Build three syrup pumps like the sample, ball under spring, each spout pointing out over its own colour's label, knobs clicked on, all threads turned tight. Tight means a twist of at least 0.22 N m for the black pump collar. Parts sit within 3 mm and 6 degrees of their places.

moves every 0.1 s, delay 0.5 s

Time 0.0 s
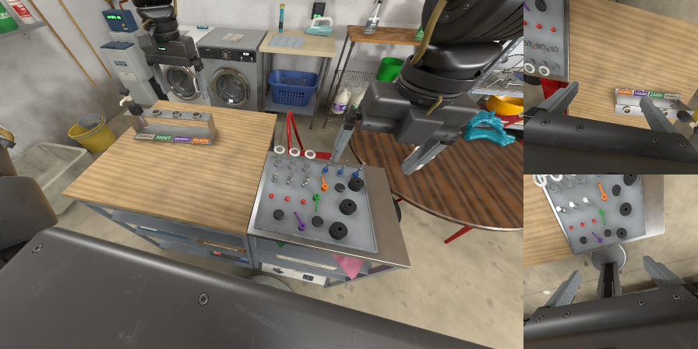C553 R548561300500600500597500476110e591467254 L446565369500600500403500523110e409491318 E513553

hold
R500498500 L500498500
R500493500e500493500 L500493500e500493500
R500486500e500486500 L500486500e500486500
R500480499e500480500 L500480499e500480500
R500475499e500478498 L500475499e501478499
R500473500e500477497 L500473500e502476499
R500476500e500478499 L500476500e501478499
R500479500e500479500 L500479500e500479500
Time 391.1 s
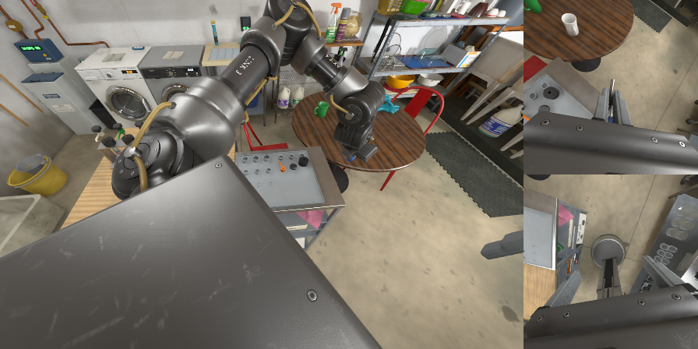C553 R582562251500600500557500418110e584468188 L588617360553577537557500418009e511529368 E555553

B532503564
B529502556
L500499499 B525502549
B521502542
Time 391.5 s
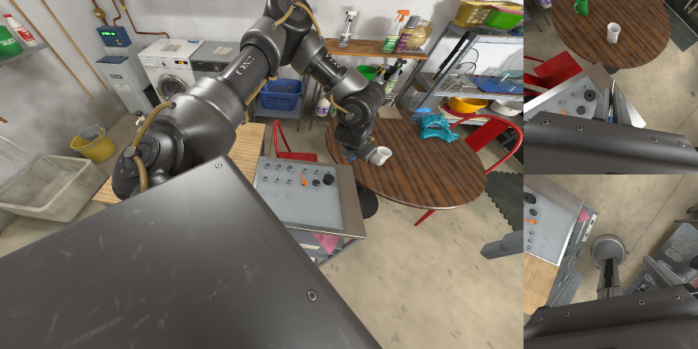C553 R582562251500600500557500418110e584467188 L588617360553577537557500418009e511529367 E555553

B517501536
L499498498 B514501526
B509501518
R500500497 L501499497 B504501509
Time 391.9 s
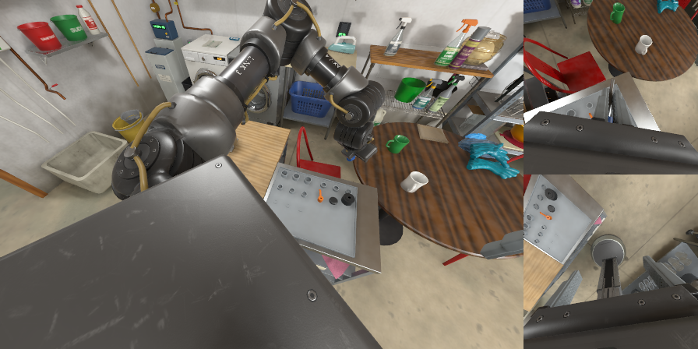C553 R582562251500600500557500418110e584467187 L588617360553577537557500418009e511529367 E555553

hold
hold
hold
hold
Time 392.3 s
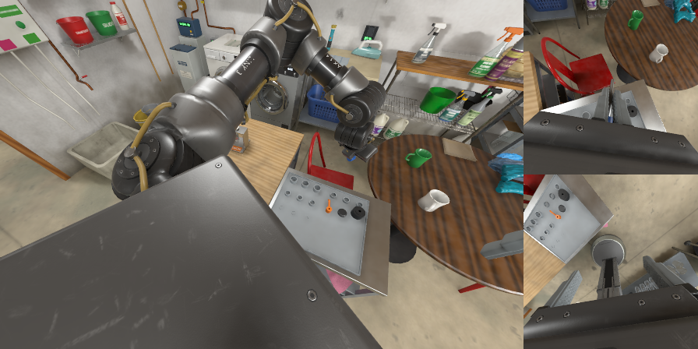C553 R582562251500600500557500418110e584467187 L589617360553577537557500418009e511529367 E555553

hold
hold
hold
hold
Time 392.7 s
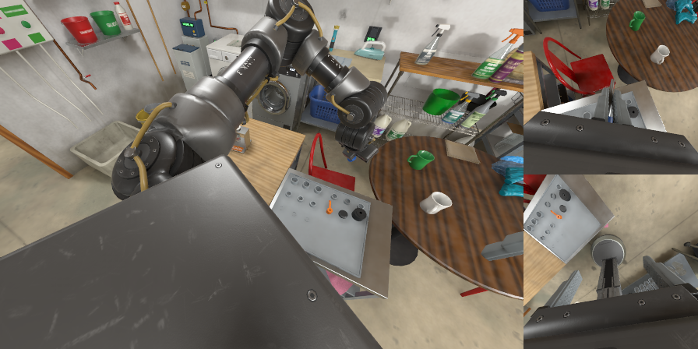C553 R582562251500600500557500418110e585468188 L589617360553576537557500418009e512529368 E555553

B500500500
E488500
E462500
E432500
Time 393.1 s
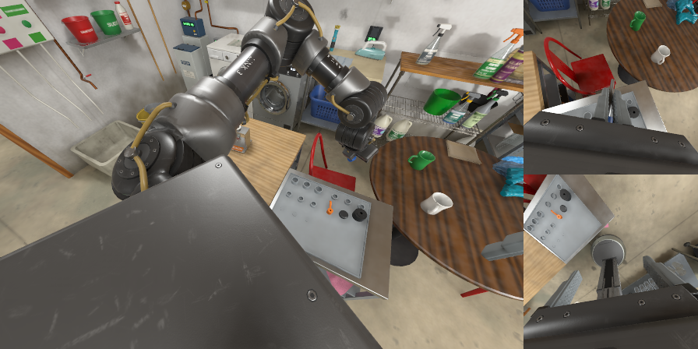C553 R582562250500600500557500418110e584468187 L589617360553577537557500418009e512529367 E555553

E413500
E415500
E439500
hold
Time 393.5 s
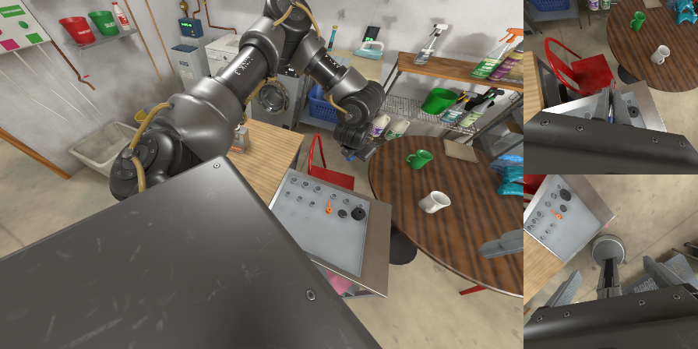C553 R581562254500600500561500421110e587468192 L583617364551576540561500421009e506529368 E552553

hold
hold
hold
hold
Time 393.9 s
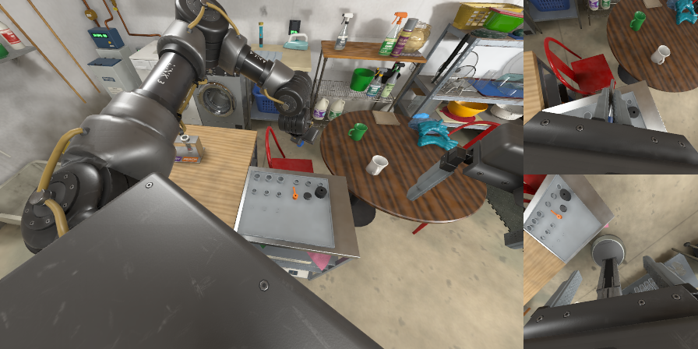C553 R569562280500600500584500446110e594468223 L533617384535577554584500446009e459529362 E533553

hold
L490506498500498500500
L478513497501495500500
L465521495502492499500e482520505
L455527494502490499500e476529506
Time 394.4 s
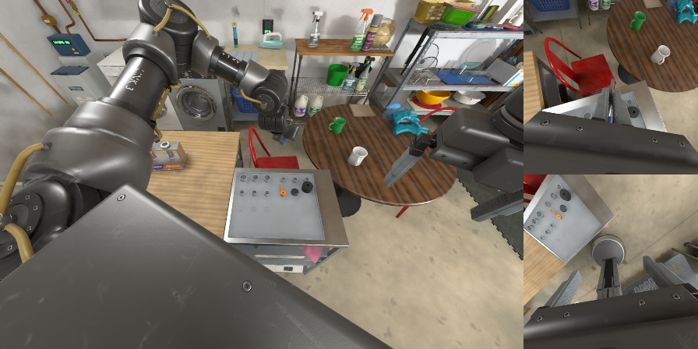C553 R566562284500600500586500450110e595468228 L526617386532577556587500450009e453529360 E530553

L449531493502489499500
L450530493502489499500e473533502
L450531493502489499500
L451530493502489499500
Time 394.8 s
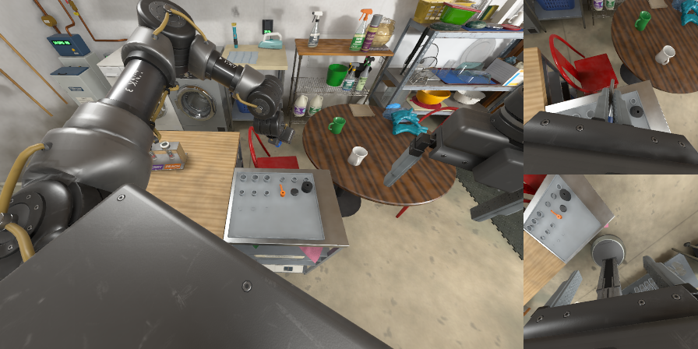C553 R566562284500600500586500450110e594468228 L518622385529576559590500456009e449533361 E530553

L451530493503489500500e473534497
L449531492503489500500e471535495
L449531493502489500500
L450531493502489500500e465528490
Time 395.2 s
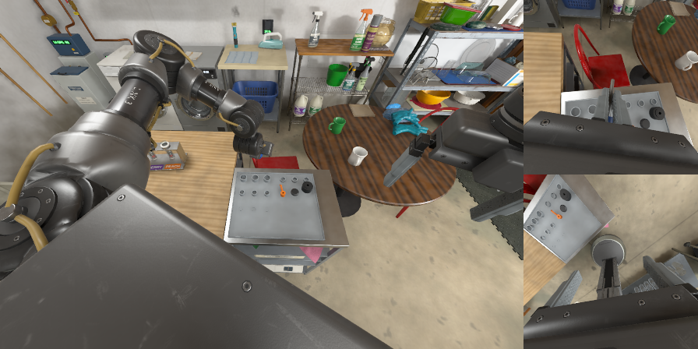C553 R566562284500600500586500450110e595468227 L497635382520574565596500471009e437547362 E530553

L450530492502489500500e458526486
L450530492502489500500e463514487
L461523494502492500500e480499493
L471516495502494500500e495492500
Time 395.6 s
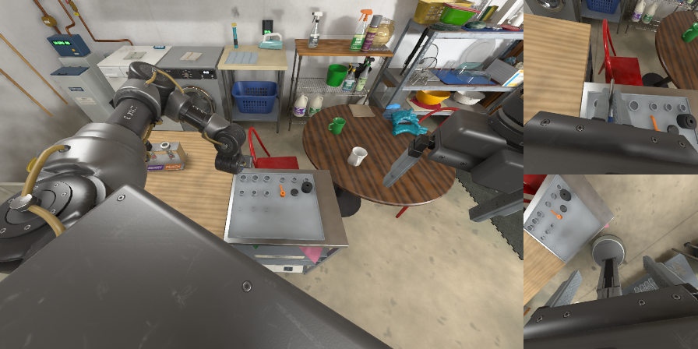C553 R566562284500600500586500450110e595468228 L475648379510571570599500486009e425560360 E530553

L478513496501495500500e505492503
L480514496501495500500e493500498
L482515497501496500500e475511488
L483516497500497500500e473518485
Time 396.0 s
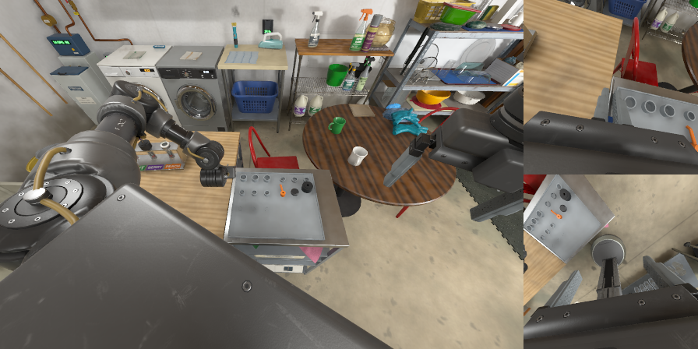C553 R566562284500600500586500450110e595468228 L456660376499569573600500501009e412566355 E530553

L485515498500497499500e483520488
L489514499501498499500e496517494
L491516499501498500500e501516496
L495522500e503521495
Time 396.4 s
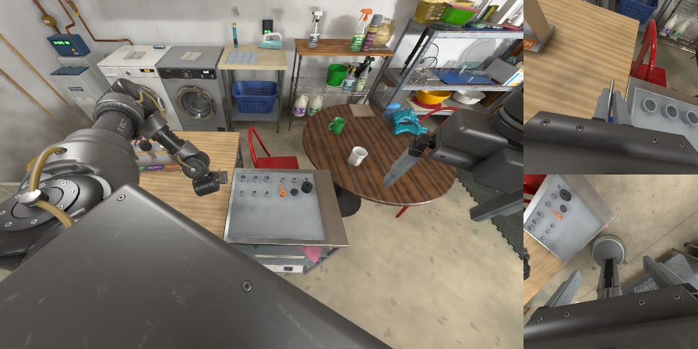C553 R566562284500600500586500450110e594468228 L446667374494568574600501508009e407567353 E530553

L497528500500499500500e503526493
L498524499e502523493
L498516499e501515495
L500509499500500499500e500510496
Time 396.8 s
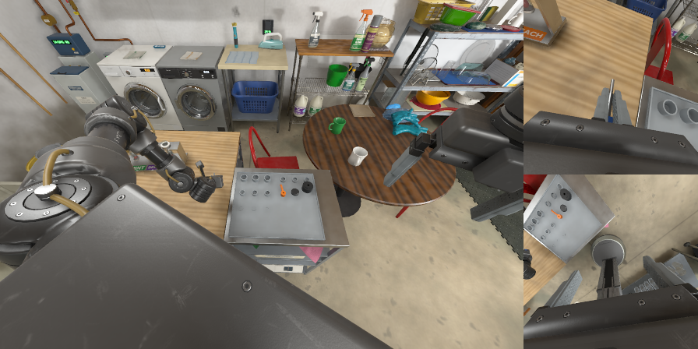C553 R566562284500600500586500450110e595468228 L441673374491567574599500512009e404575349 E530553

L501506500e499508496
L501503500
hold
hold
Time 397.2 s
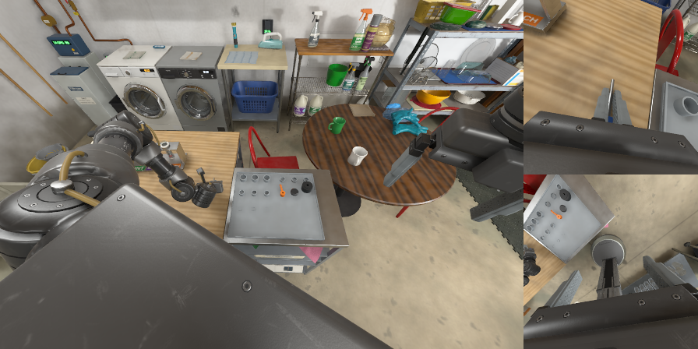C553 R566562284500600500586500450110e595468228 L440683373490567574599501513009e404583346 E530553

hold
hold
L500500500e498502498
Le498503498
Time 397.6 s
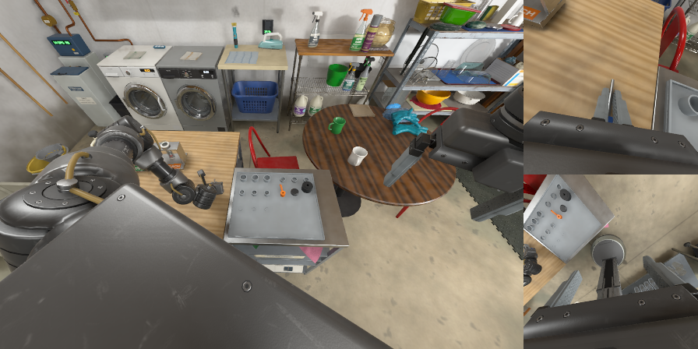C553 R566562284500600500586500450110e595468228 L440684374490567574599500513009e403585346 E530553

hold
hold
hold
L500500500500500500521
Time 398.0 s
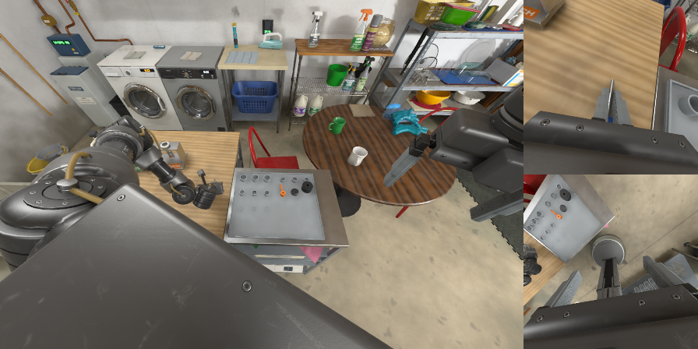C553 R566562284500600500586500450110e595468228 L440684374490567574599500513009e403586345 E530553

hold
hold
hold
hold
hold
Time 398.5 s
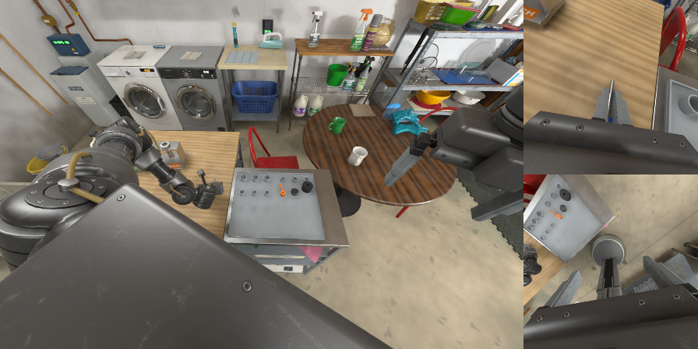C553 R566562284500600500586500450110e595467228 L440684373490567574599500513009e403586345 E530553

L500498500496500499496
L501497499492500499500
L500499499488500498500
L500501499485500498500e477495486
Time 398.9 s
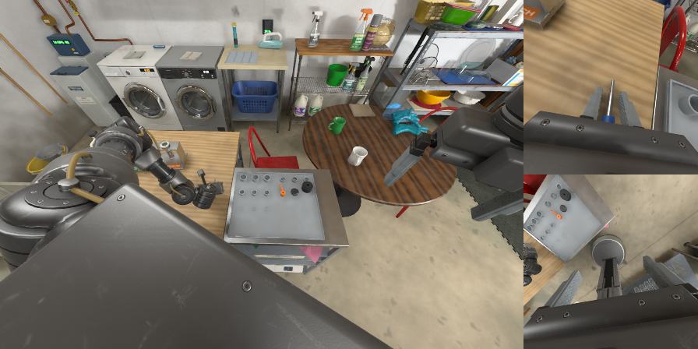C553 R566562284500600500586500450110e595467228 L440684373490567574599500513030e403586345 E530553

L499501499484500498500
L499502498483500498500
L501503498478501498500
L500503497471501497500
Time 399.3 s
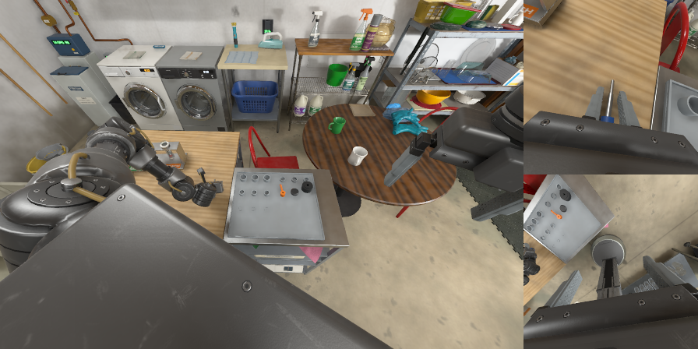C553 R566562284500600500586500450110e595468227 L440684373491572568599500513026e395584341 E530553

L499503496466500496500
L500502495464500496500
L501500495464500496500
L501499495464500496500
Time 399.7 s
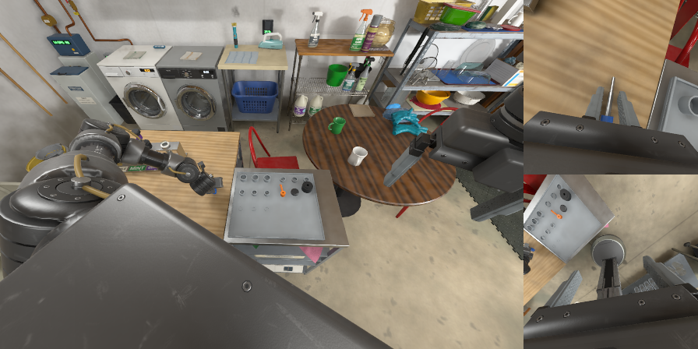C553 R566562284500600500586500450110e595468228 L440685373494587549599499513026e392581340 E530553

L502498495468500496500
L503498496473500496500e555508521
L502498496476501497500e566509519
L501498498481501498500e569512514
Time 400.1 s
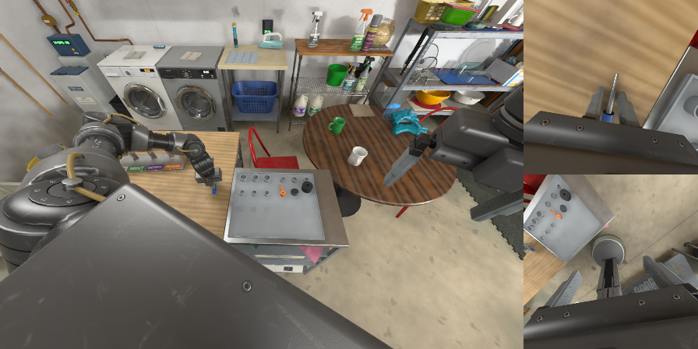C553 R566562284500600500586500450110e595468228 L440686371500600504599500513026e400579346 E530553

L501498499486500498500
L501498501491500499500
L501499501
L500500501498500500500
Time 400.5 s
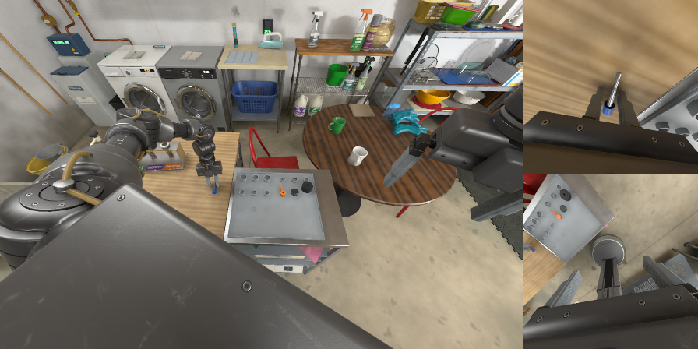C553 R566562284500600500586500450110e595468228 L440685369506592460599500513026e422583354 E530553

L498501500499500500481
L499501499500500500500
L500500500
hold
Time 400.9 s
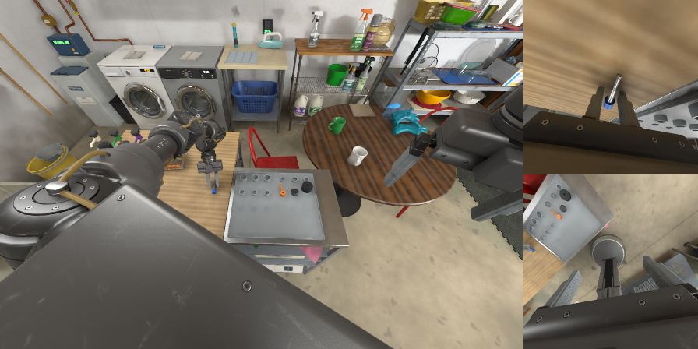C553 R566562284500600500586500450110e594467227 L441684369507582444599500513026e442590354 E530553

hold
L500500500500500500497
hold
hold
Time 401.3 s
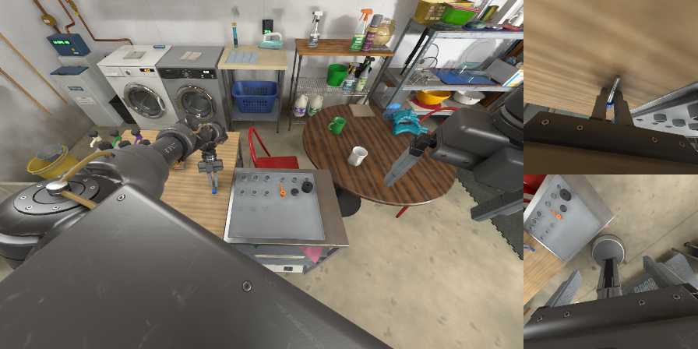C553 R566562284500600500586500450110e595468228 L441684369507582443599500513009e443590354 E530553

L500495500
L500489500e488485505
L500486500e484480507
L499486499
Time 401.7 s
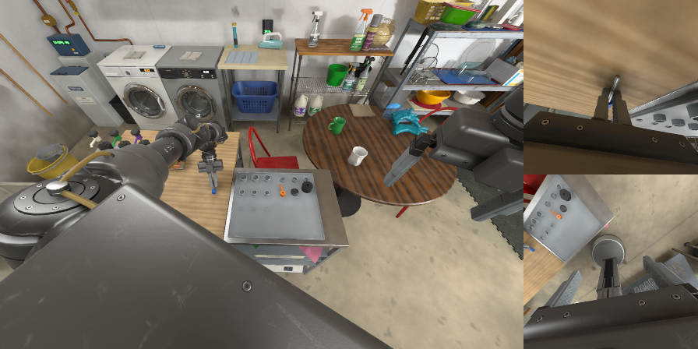C553 R566562284500600500586500450110e595468228 L441684369507582443599500513009e443590354 E530553

L499483499501500500500
L500480500503500500500e469472506
L500479501504500500500
L500480500504500501500
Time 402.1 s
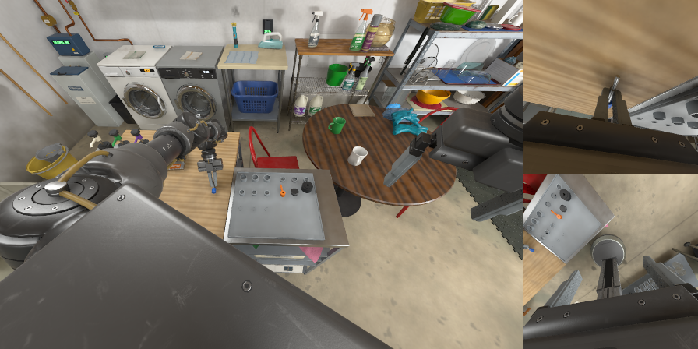C553 R566562284500600500586500450110e595468228 L441682369507582443599500513009e439585356 E530553

L498486501508500501500
L498491503513500502500
L498493504516500502500
L499494504517500502500
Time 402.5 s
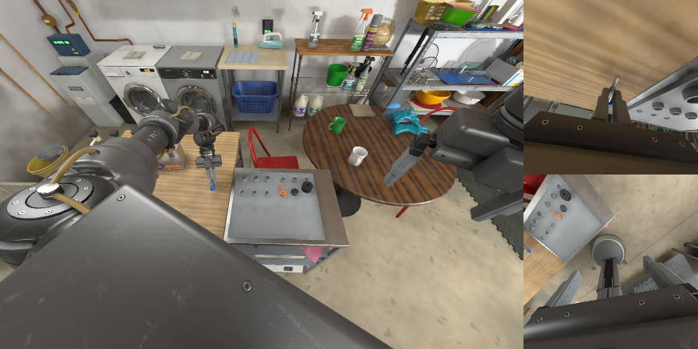C553 R566562284500600500586500450110e595468228 L440675369507584446599500513009e427575358 E530553

L498496504518500502500
L498498504518500502500
L498498505518500502500
L499498505518500502500
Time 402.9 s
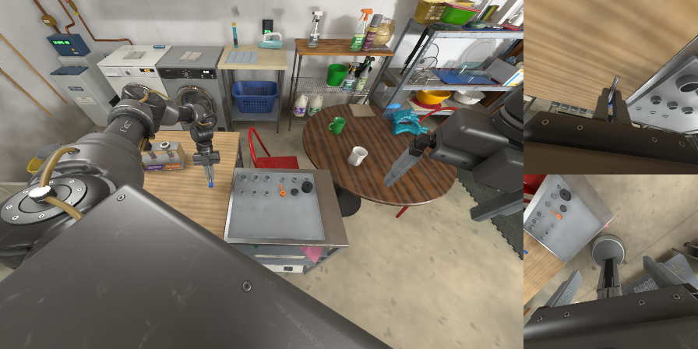C553 R566562284500600500586500450110e595468228 L440669370505591458599501513009e412567355 E530553

L498498505518500502500
L497499505518500502500
L497499505518500502500
L498499504518500502500
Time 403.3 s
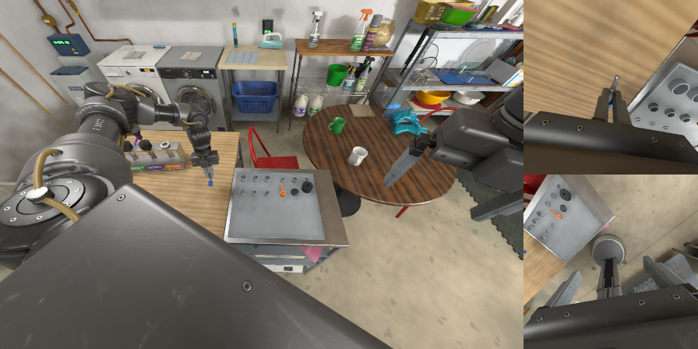C553 R566562284500600500586500450110e595468228 L439668372502599483599500513009e400564350 E530553

L498499504518500502500
L498499505518500502500
L498499505518500503500
L498498504519500503500
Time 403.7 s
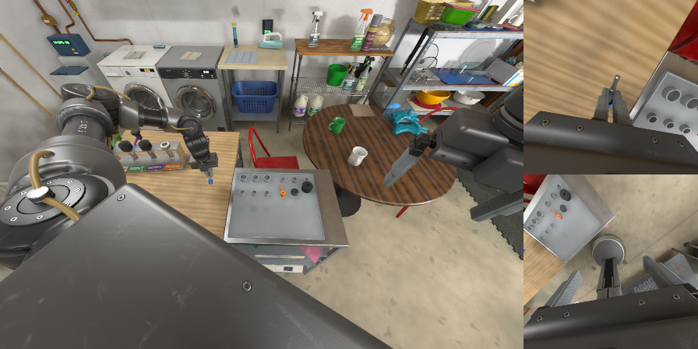C553 R566562284500600500586500450110e595468228 L438667374499600510599500513009e393563345 E530553

L498499504519500502500
L498499504518500502500
L499499504517500502500
L499499503517500502500
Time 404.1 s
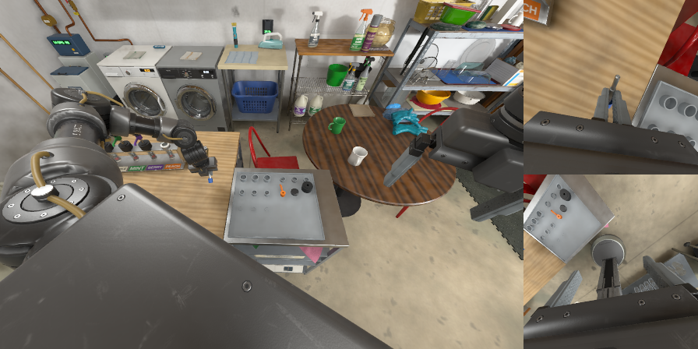C553 R566562284500600500586500450110e595468228 L437667376496593535599500513009e389565343 E530553

L499501502514500502500
L499502502511500501500
L501502502510500501500
L499501503510500501500
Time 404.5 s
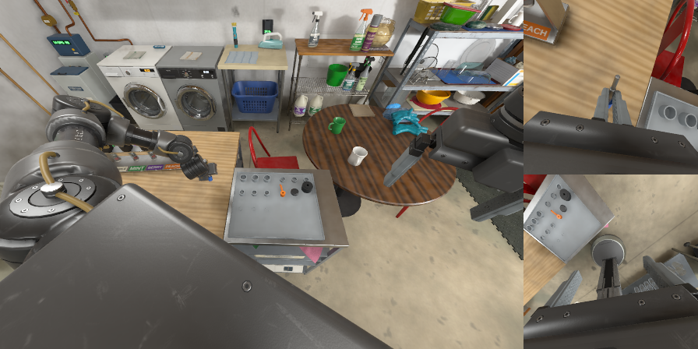C553 R566562284500600500586500450110e595468228 L437666378493581559599500513009e388569340 E530553

L499501504509500501500e532518516
L499500505509500501500e531525511
L499501504509500501500e531533505
L502505501508500500500e520538496
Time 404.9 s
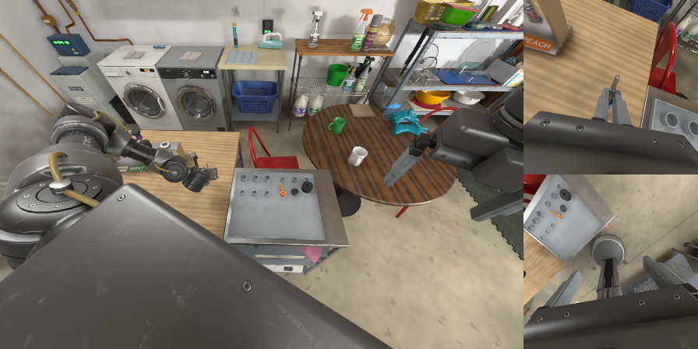C553 R566562284500600500586500450110e595468228 L436667379491568573599500513009e390574341 E530553

L506510498505501499500e499540479
L501507500504500500500e478537465
L494503503505499501500e477529467
L494503504505499501500e488520478
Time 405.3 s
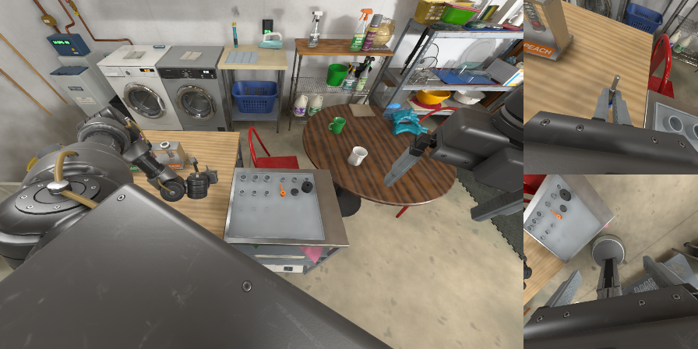C553 R566562284500600500586500450110e595467227 L435668380489559580599500513009e401582345 E530553

L498505502e496514486
L500505501502500500500e498509492
L501504501e498506494
Le498504495
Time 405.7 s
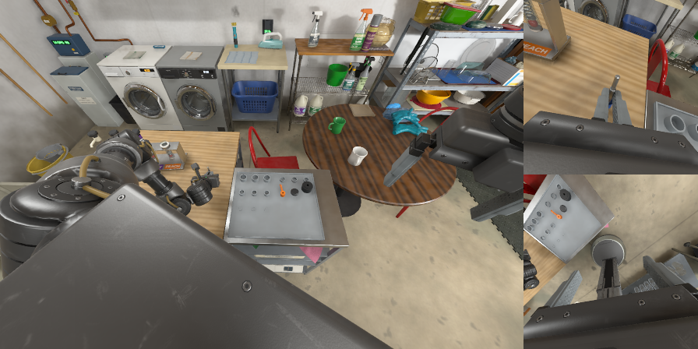C553 R566562284500600500586500450110e595468228 L436671379489553584599500513009e397597335 E530553

hold
hold
hold
L500500500
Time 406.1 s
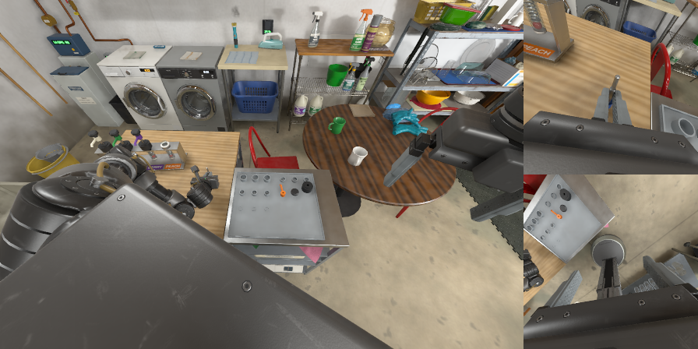C553 R566562284500600500586500450110e595468228 L435673380488549586599500513009e395601330 E530553

hold
L500500500
L500502500e498503496
L500504500e498504495
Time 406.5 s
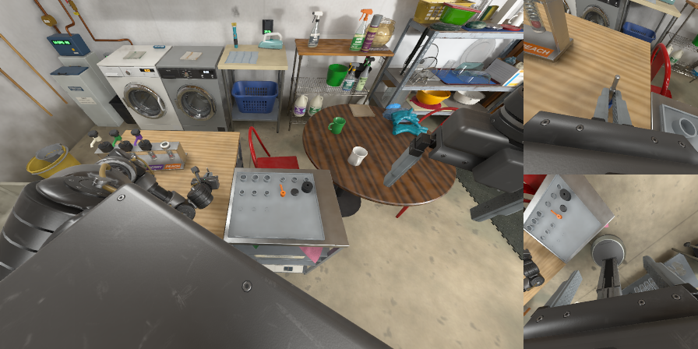C553 R566562284500600500586500450110e595468228 L435673380488549586599500513009e395602330 E530553

L500505499e498504495
L500504500e498504495
L500503500e497504495
Le498503496
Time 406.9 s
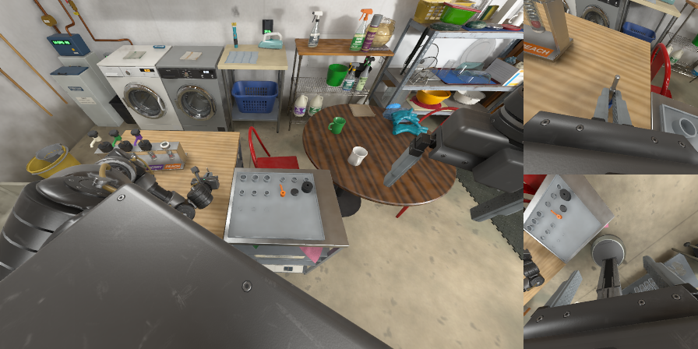C553 R566562284500600500586500450110e595468228 L435673380489549586599500513009e395602329 E530553

hold
hold
L500501500500501500517
hold
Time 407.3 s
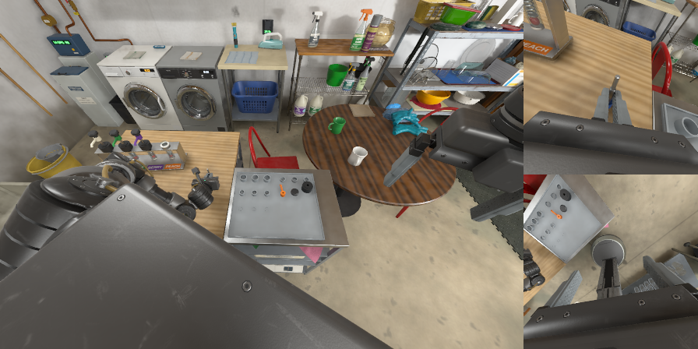C553 R566562284500600500586500450110e595468228 L435675380488549586599500514009e394604327 E530553

hold
hold
hold
hold
